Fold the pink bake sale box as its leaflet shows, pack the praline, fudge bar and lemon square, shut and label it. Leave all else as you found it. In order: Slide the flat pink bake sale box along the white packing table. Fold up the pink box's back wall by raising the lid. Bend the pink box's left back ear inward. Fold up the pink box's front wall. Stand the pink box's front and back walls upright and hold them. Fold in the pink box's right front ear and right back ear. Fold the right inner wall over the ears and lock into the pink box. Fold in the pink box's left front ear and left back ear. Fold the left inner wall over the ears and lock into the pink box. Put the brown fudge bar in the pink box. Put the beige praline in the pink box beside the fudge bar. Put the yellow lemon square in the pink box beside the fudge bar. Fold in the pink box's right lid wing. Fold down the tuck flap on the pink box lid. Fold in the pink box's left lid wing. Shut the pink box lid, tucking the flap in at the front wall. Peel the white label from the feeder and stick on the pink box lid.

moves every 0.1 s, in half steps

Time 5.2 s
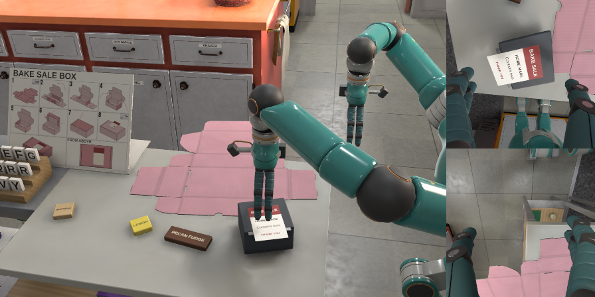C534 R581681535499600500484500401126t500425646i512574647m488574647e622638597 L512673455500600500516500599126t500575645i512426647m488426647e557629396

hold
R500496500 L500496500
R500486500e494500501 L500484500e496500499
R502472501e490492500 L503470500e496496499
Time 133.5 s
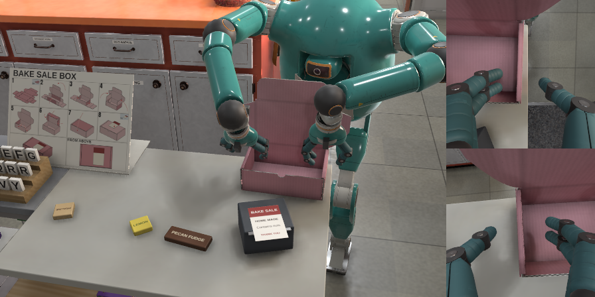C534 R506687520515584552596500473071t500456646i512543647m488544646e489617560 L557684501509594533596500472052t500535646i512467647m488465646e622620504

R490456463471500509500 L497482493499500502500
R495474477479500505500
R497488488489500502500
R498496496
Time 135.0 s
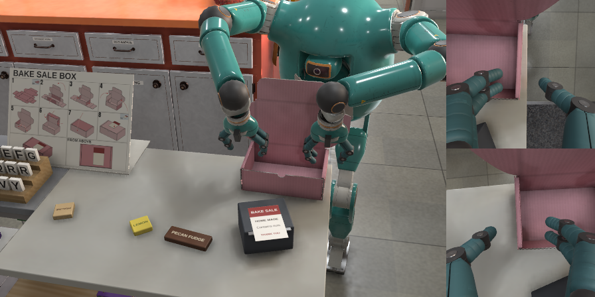C534 R505682514511591541597500474071t500456646i512543647m488544646e486609563 L557683500508594533597501474052t500535646i512467647m488466646e622619505

B506482527
B508477535
B510472542
B511469548
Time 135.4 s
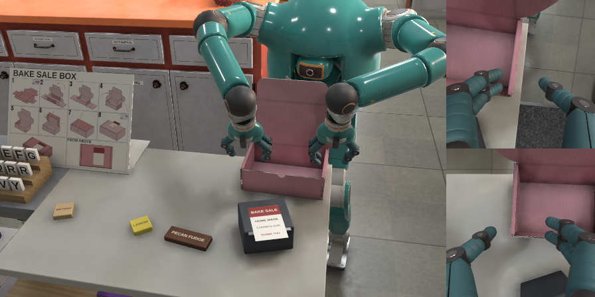C534 R507682507506591542599500485071t500456646i512543647m488544646e483609554 L560683498504594534599501485052t500535646i512467647m488466646e624619510

B512467552
B512465553
B512465553
B512466552
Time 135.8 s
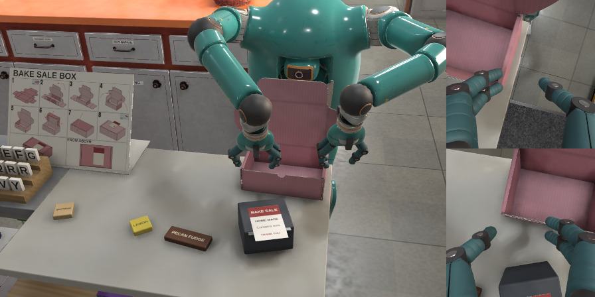C534 R511682497500591542600500501071t500456646i512543647m488544646e480609539 L565683497499594534600501501052t500535646i512467647m488466646e627619518

B511469549
B510473543
B508477537
B506481529
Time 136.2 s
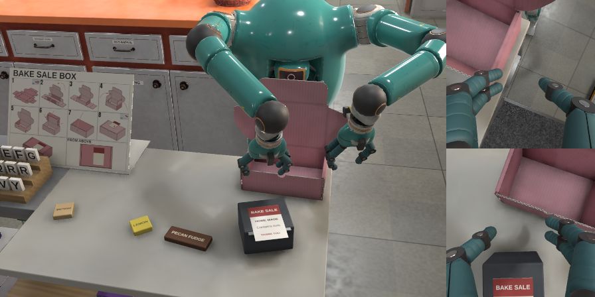C534 R516682489494591542599500514071t500456646i512543647m488544646e480609527 L570683496495594534599501514052t500535646i512467647m488466646e628619525

B504486521
B503493511
hold
hold
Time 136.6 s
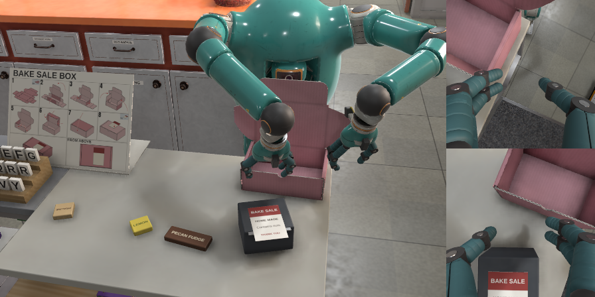C534 R517682487493591542599500517071t500456646i512543647m488544646e480609523 L571683495494594534599501516052t500535646i512467647m488466646e628619527

hold
hold
hold
hold
L500500500
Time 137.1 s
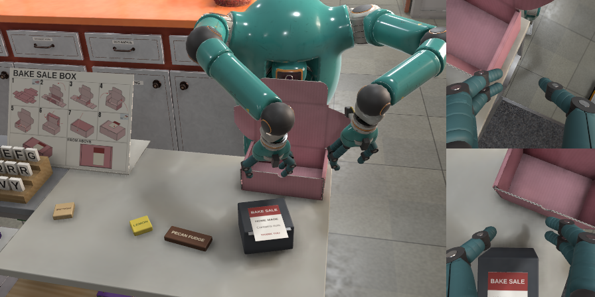C534 R517682487493591542599500517071t500456646i512543647m488544646e480609523 L571683495494594534599501516052t500535646i512467647m488466646e628619527

hold
hold
R487502493498496499500t500504500i500495500m500495500 L507498500496498505500
R473502483495490496500 L519496501493498513500
R451504469492480494500t500500499i500499500m500499500 L533492502486496522500
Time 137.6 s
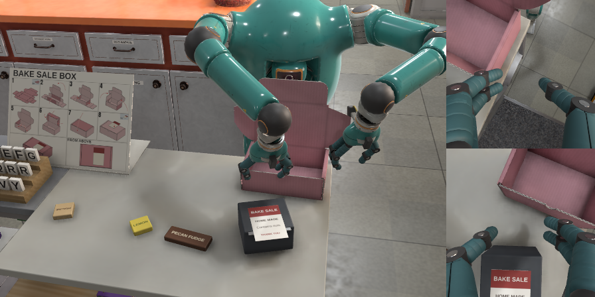C534 R515682486493591541598499519067t500458646i512541647m488541646e479609523 L572683495491594532598504517052t500535646i512467647m488466646e632619529

R433506459490474493500t500504500i500497500m500497500 L542488503481494530500
R422508454490470490500t500502500i500498500m500498500e472506502 L548486505481494533500
R417510450490468490500t500504500i500497500m500497500 L545486505481494533500
R416508449489468492500t500501500i500499500m500499500 L535490503484494526500
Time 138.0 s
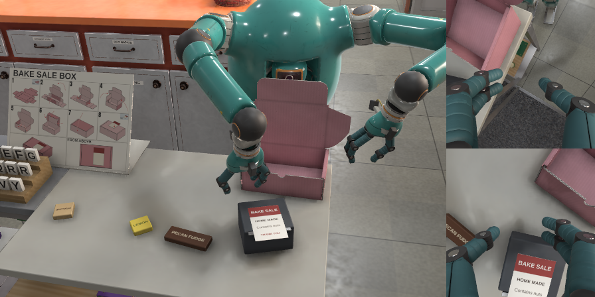C534 R499684475491594532591495541060t500461645i512538647m488538646e473611523 L581680496467593517594530519052t500535646i512467647m488466646e652619540

R416508449487468491500 L523494502490496517500
R421510453485464489500t500499500 L512496501
R430510457485460489500 L503498500499500502500
R442512464484456488500e467502508
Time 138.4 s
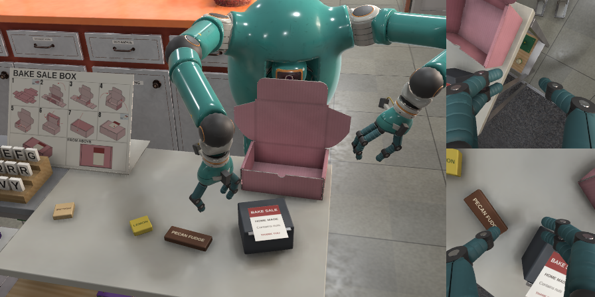C534 R482686465492598520577493564060t500461645i512538647m488538646e466615524 L584679496460591511591538519052t500535646i512467647m488466646e658620545

R453512466482452487500e462496515
R459512471481452486500e456500513
R466512475483456486500e459506512
R474508481488466489500e472504512
